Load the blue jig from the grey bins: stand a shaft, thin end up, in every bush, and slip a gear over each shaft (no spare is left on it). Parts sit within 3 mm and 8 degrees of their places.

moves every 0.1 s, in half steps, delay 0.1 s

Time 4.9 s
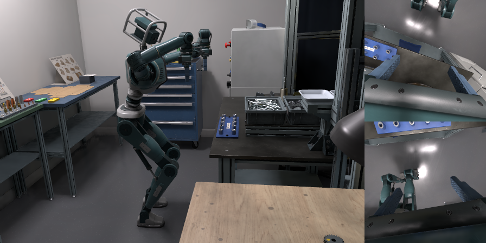C517 R503578695500600501496501400110e441546660 L533578783499600500505500600110e521554850

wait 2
L504500499499500498500
L511502495495500496500
L519504492490500492500
L525506490488500489500
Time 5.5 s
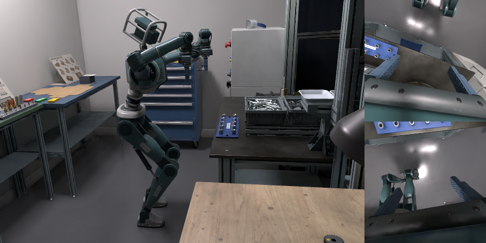C517 R503578695500600501496501400110e441546660 L535578782501600498505502600110e521554850

L534504489485500486500e499500520
L542504486483500482500e498500523
L549500486480502477500e498502526
L556500486478502474500e499508530
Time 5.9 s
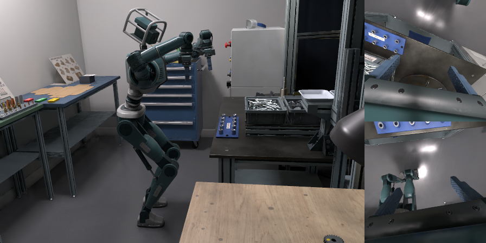C517 R503578695500600501496501400110e441546660 L543579779513598487506513599110e521555853

L564492488476504468500e498508533
L569488487475506464500e496506537
L573480490476508461500e494506541
L575472493475510456500e494508541
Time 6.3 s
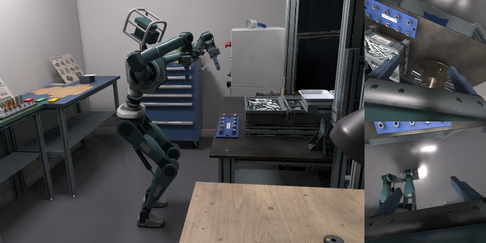C517 R503578695500600501496501400110e441546660 L557577776535589469514528595110e520556860

L573464497476514451500e491510544
L568456500480516446500e490512546
L563446504482518442500e488514547
L553438507485520438500e485508549
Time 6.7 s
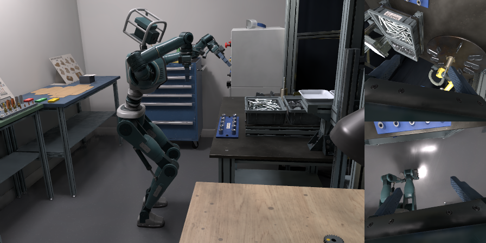C517 R503578695500600501496501400110e441546660 L574567776562560449539532586110e518559871

L541430511489524433500e481508551
L529420514492526428500e478506553
L514416517498526422500e477508552
L495410518505528417500e476504547
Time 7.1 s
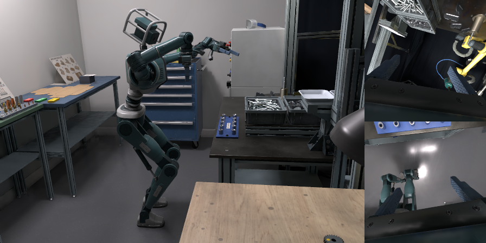C517 R503578695500600501496501400110e441546660 L580553778572526436563513576110e515560880

L477412516513528412500e474500547
L461414517518528406500e473496542
L444426516528528402500e470492542
L429440516534528400500e468488541
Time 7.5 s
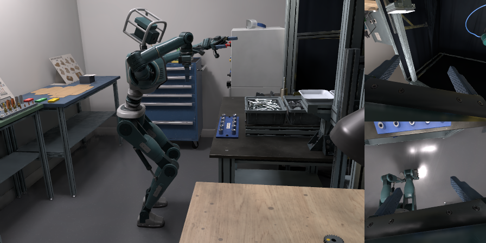C517 R503578695500600501496501400110e441546660 L574535782561488422569459560110e509560890

L421462515540526398500
L417488517547526398500
L421514522552524402500e466484532
L428540529557524409500e465488533
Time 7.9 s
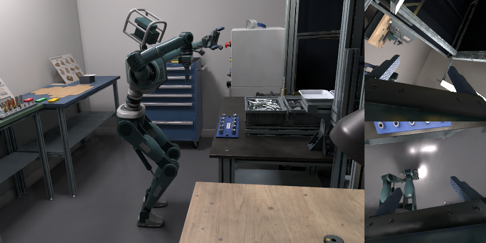C517 R503578695500600501496501400110e441546660 L556529787527483405516404522110e500556900

L440564536561524415500
L453580549564524420500
L467592561567524428500
L480598574567522438500
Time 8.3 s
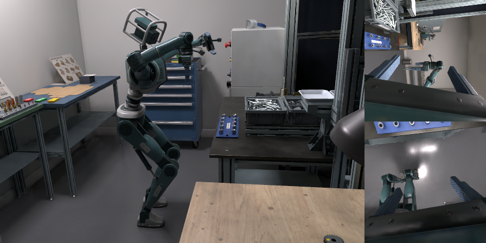C517 R503578695500600501496501400110e441546660 L545546797509519402458412479110e492553906

L490596586565520446500
L499592595565518454500
L503584601564516462500
L507574606562514470500
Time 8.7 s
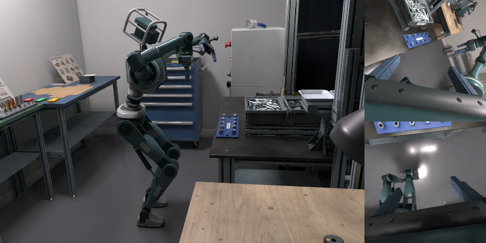C517 R503578695500600501496501400110e441546660 L544565817511559420427450453110e485552911

L505562608558512478500
L506552605554510483500
L504542599547508488500
L503532590542506491500
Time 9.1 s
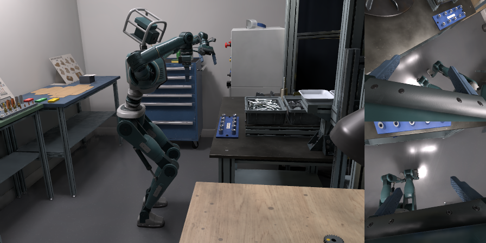C517 R503578695500600501496501400110e441546660 L545576837515582444419478446110e481552913

L500524579536504493500
L500518568531502496500
L498514554523500499500
L499510542516500499500
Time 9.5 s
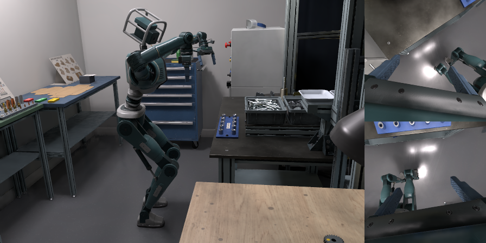C517 R503578695500600501496501400110e441546660 L545581853518592466416496445110e478553915

L497506528512500499500
L497502514507502500500
L499500503
hold
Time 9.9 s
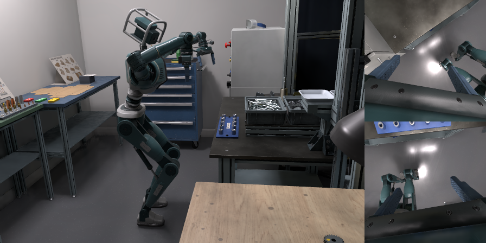C517 R503578695500600501496501400110e441546660 L544582858518594472416500446110e477554916

hold
L500500500
hold
B501498500
B502496499
B503493498
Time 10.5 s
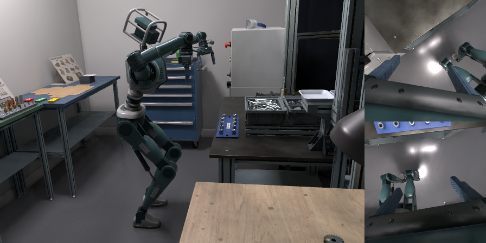C517 R503578694500600501496501400110e441546659 L545582858518594472416500446110e477554915

B504490497
B504487497
B505485497
B507483496
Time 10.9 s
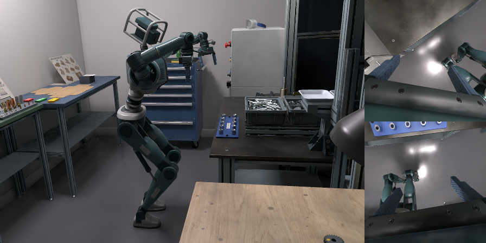C517 R504578688500600501495501400110e442546653 L547582851518594472415500447110e480554909

B508481495
B508479494
B509476494
B510474494
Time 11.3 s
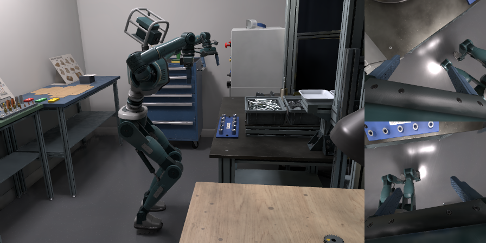C517 R505578680500600501494501400110e443546647 L551582842517594472415500448110e483554902

B511472493
B512471492
B512469492
B512467492
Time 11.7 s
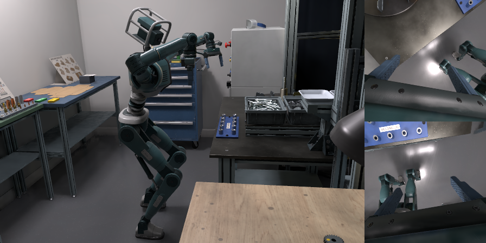C517 R507578666500600501491501400110e444546635 L556582827517594471414500450110e490554889

B513465492
B514464491
B514463491
B515462490
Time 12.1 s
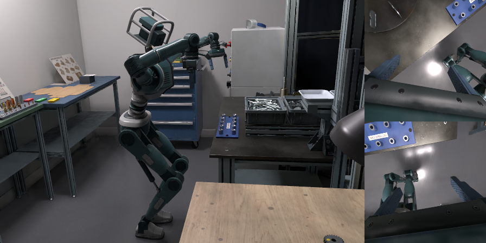C517 R509578648500600501489501401110e444546619 L562582808516594471412500452110e497554873

B515461490
B515460490
B515460490
B516460490
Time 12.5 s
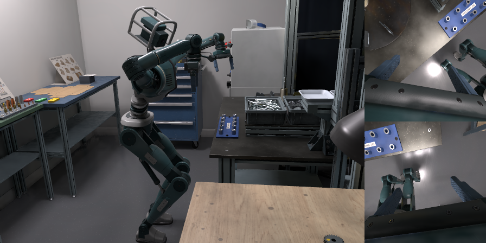C517 R510578629500600501486501401110e445546602 L568582787515594470411500454110e505554854

B516460490
B516459490
B516459490
B515459490
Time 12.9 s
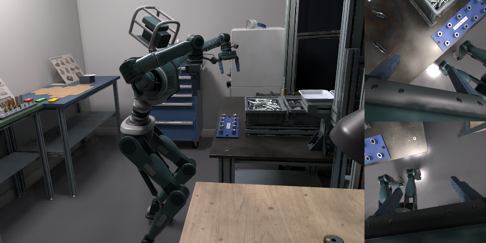C517 R511578606500600501483501402110e445546579 L574582762514594470409500458110e515554829

B515460490
B515460490
B515461490
B515462490
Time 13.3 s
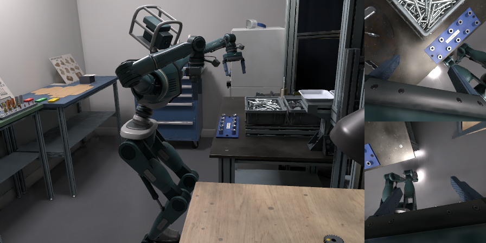C517 R511578589500600501480501402110e445546566 L578582743513594470408500460110e520554814

B514464491
B513465491
B513466492
B513467492
